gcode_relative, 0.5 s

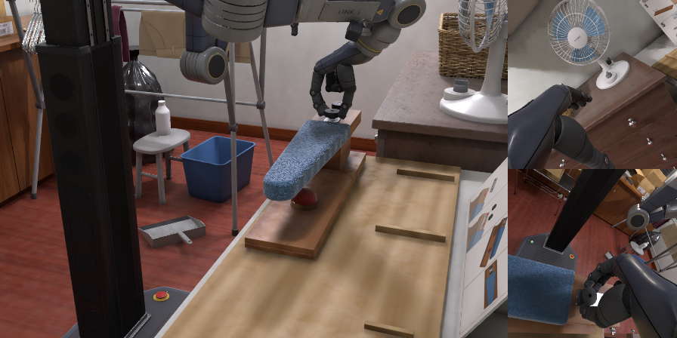R 462 -22 146, 0 0 -100, -95 32 0, 24, tips 15 26 125, 24 65 126, 7 65 126, -10 40 66, -21 39 60. L 323 358 243, 34 0 -94, -94 0 -34, 96, tips 15 12 123, 21 -106 124, 4 -106 125, -13 -107 122, -28 -104 102. Base. Camera 705 -1077 477, -33 86 -39, 93 36 -1

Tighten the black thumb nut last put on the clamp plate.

T1 G91 G1 X-0.2 Y-1.0 Z-1.0 A0.1 B-0.5 C-57.0 S7.2
T1 M100 (thumb) -0.1 6.9 -3.0
T1 M100 (index) -0.1 -4.1 -1.1
T1 M100 (middle) -0.8 -3.1 -1.8
T1 M100 (ring) 0.1 0.0 -4.9
T1 M100 (little) 0.9 1.0 -4.1
T2 G91 G1 X0.1 Y-0.3 Z0.1
